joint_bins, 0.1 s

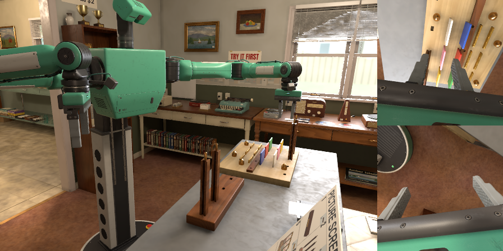R joints 103 81 -93 123 -83 97 -12, 436 -411 320, 0 0 -100, 82 -58 0, 110. L joints 89 61 -86 84 89 -93 -51, 634 462 273, 0 -1 -100, -96 -28 0, 40. Torso joints 724. Base. Camera 1106 -704 527, -66 71 -25, 73 68 1

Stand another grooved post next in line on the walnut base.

128 128 128 128 128 128 128 255 127 130 129 120 127 128 118 94 128 128 128 128
